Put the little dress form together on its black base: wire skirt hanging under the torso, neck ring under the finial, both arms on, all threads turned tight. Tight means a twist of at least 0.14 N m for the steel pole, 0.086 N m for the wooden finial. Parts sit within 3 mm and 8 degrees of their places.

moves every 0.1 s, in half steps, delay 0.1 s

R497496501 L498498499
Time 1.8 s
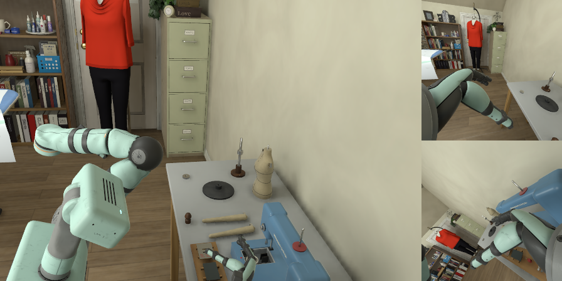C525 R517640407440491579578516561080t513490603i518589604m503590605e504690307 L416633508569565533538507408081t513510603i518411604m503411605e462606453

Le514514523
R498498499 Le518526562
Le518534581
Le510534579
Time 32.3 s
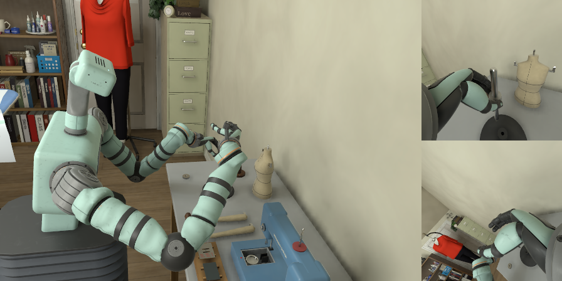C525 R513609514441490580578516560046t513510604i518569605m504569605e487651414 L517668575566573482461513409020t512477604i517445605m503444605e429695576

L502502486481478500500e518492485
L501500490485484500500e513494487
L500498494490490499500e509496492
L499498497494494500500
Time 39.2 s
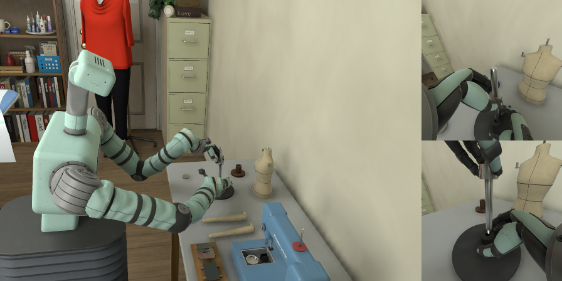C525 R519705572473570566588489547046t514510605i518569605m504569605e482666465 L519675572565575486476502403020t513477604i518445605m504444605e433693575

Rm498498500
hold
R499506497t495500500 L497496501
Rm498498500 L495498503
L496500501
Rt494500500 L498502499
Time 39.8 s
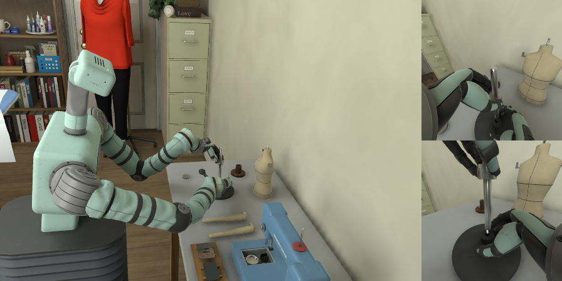C525 R519705572473570566588489547046t514510605i518569605m504569605e482666465 L518675573565575486476502403020t513477604i518445605m504444605e432693575

L500500500
Rt494499499 L500500500
Rm498498500
Rt493499499 L498500499
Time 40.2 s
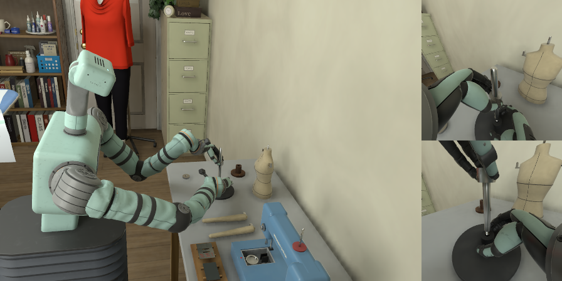C525 R519705572473570566587489547046t514510605i518569605m504569605e482666465 L518676573565575486476502403020t513477604i518445605m504444605e432693576

L498502499
R497506497m497498500 L500502500
L501502498
Rt493500500m498497500 L499502497
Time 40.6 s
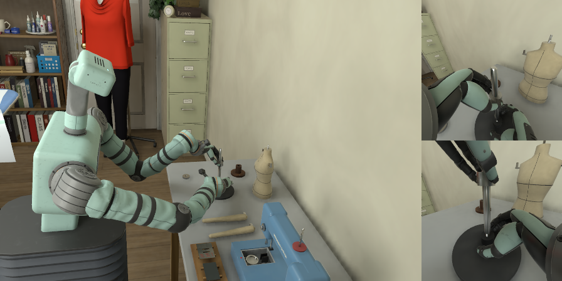C525 R519705572474570567588489547046t514510604i518569605m503569605e482666465 L518677573565575486476502403020t513477604i518445605m504444605e431694576

L498500499
Rt493500500 L498500499
R499508497
L498500499
R499506497
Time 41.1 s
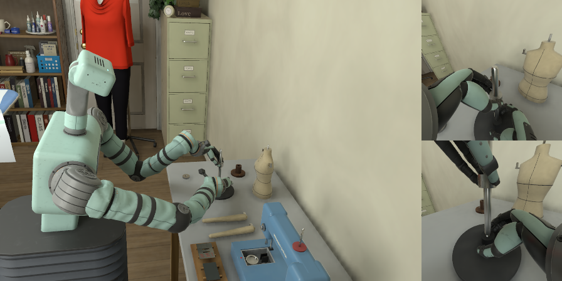C525 R519705572473570567588489547046t513510605i518569605m503569605e482666465 L518677573565575486476502403020t514477604i518445605m504445605e431694576

Rt492499499
hold
L501502503500526500500t502483495
Rm499496500 L502502507500566500500t501485495i499512496e461478607
L503502509501592503500t501485496m500505498
L506502508499600502500t500486496i499511497m500504498
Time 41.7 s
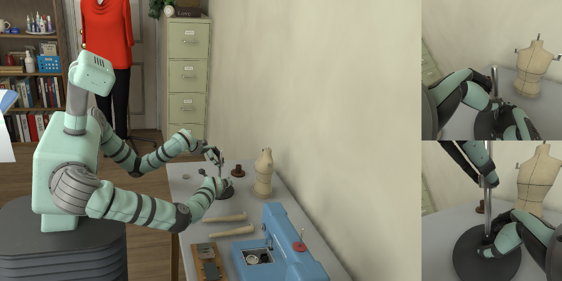C525 R519705572474570567588488547046t513510604i518569605m503569605e482666465 L518678573557575467447503415019t515477604i518445605m504445605e425689594

L506502506499602502500t499486496
L507500504497600501500m500503499e499444561
L509500505498598499500t497487497e529450528
L510500503498598499500e560450504
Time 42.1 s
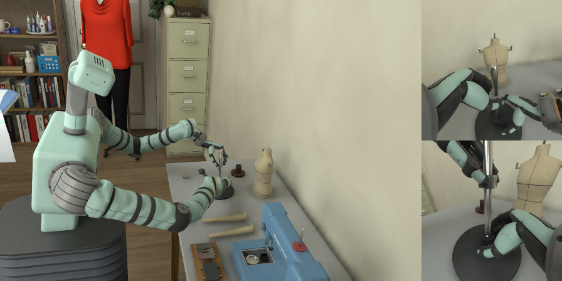C525 R519705572474570567588489547046t513510604i518569605m503569605e482666465 L519678573523576439406502466019t516477604i518445606m504445604e422679607

L510498501498600499500e587442484
L511498497498600499500e606428465
Rm500496499 L508498496499584497500
L505498497501562498500
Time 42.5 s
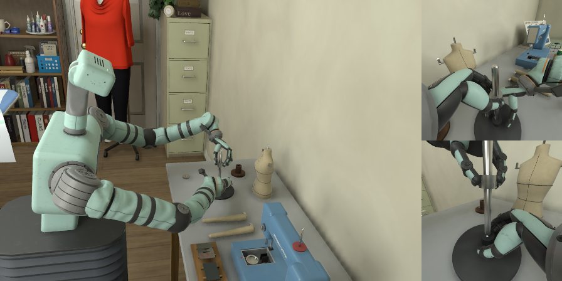C525 R519705572474570567588489547046t513509604i518569605m503569605e482666465 L519678573472575440411502545020t516477605i518445606m504445604e444663603

Rt492501500 L503498497500548500500t496487496i499510497
L503498497500544500500
L505498497503540499500
Rm500497500 L501498498503528499500
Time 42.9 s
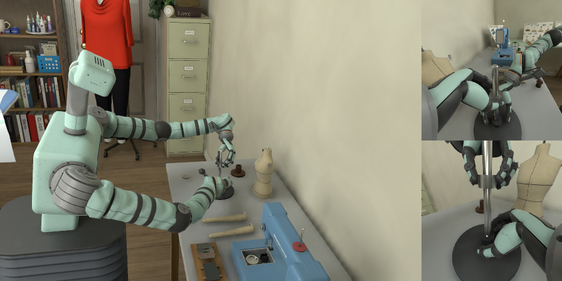C525 R519705572473570566588489547045t513510605i518569605m503568605e482666465 L520678573453575453433503574020t516477605i518445606m504445604e459648591

R499508497m500498500 L497498497502514501500t494486496m500502500e537432451
Rt491499499
Rm499499500
hold
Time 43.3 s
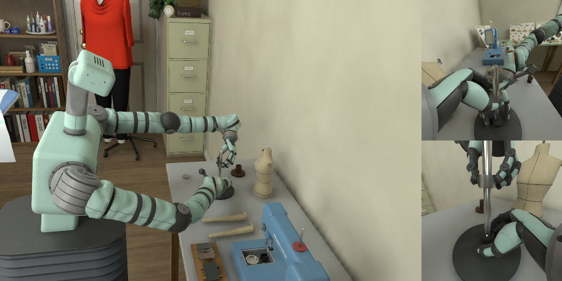C525 R519705572473570566588489547044t514511605i518569605m504567605e482666465 L520678573448575458440503580020t515477605i518445606m504445604e463639586

Rt491498499
Rm499500501
L498498499
hold
Rt490498498
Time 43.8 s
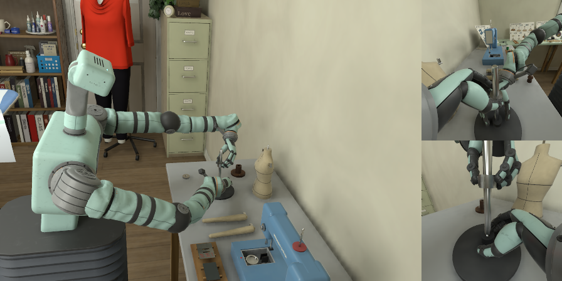C525 R519705572474570567588489547044t513511605i518569605m503567605e482666465 L520678573448575459440503580020t515477605i518445606m504445605e463639585

Rm499501501 Lt494487496
Lt495488496i499509497
Rm499502501 Lt498495499i500504499m500501500
L496500499t501500500i500499500m500499500e496510505
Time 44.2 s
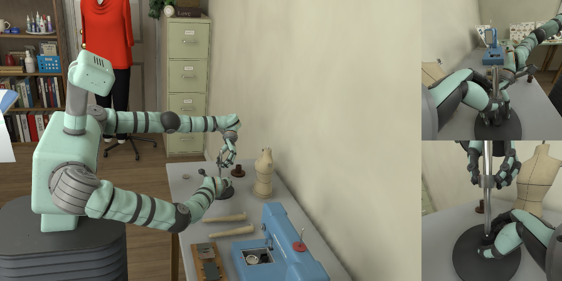C525 R519705572474570567588489546045t513510604i518569605m503567605e482666465 L520678573448575459440502580020t514477605i518445606m504445605e463639585

Lt501501500e496512507
Rt491499500m499503501 Lt500502500i500498500m500498500
Rm499504501 Lt500502500i500498500m500498500
Lt500503500i500498500m500497500
